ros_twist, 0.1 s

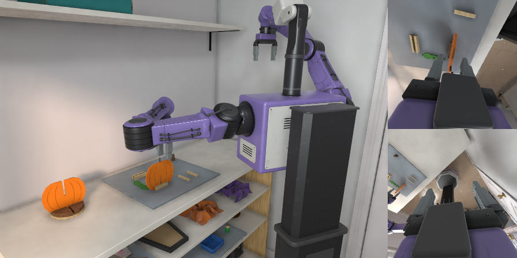R 538 -199 554, 0 0 -100, 0 -100 0, 94. L 371 387 156, 0 0 -100, -88 -48 0, 44. Base. Camera -780 662 599, 91 -32 -27, -34 -94 0

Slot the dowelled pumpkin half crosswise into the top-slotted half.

right_twist: {linear: {x: 0.000, y: 0.000, z: 0.000}, angular: {x: 0.00, y: 0.00, z: 0.00}}
right_gripper: {position: 0.094}
left_twist: {linear: {x: -0.001, y: 0.009, z: -0.021}, angular: {x: 0.00, y: 0.00, z: 0.00}}
left_gripper: {position: 0.044}
cmd_vel: {linear: {x: 0.000, y: 0.000}, angular: {z: 0.00}}
